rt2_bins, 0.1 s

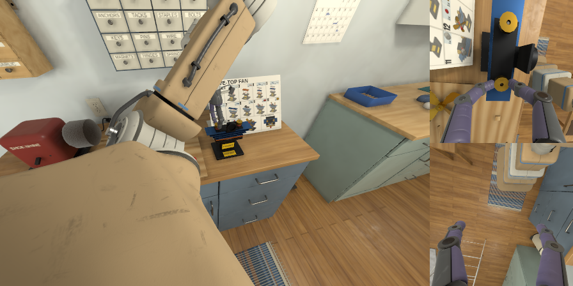R 296 -181 255, 0 0 -100, 0 100 0, 126, tips 0 -74 146, 0 74 147. L 279 534 168, 8 -13 -99, -3 -99 13, 21, tips 0 19 146, 0 -18 146. Base. Head 65 42. Camera 55 77 518, 31 67 -67, 91 -42 0

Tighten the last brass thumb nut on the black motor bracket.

0 128 128 128 128 128 128 0 128 128 128 128 128 128 128 128 128 130 125 104 243 128 128 128 128 128 128 128 128 128 128 128
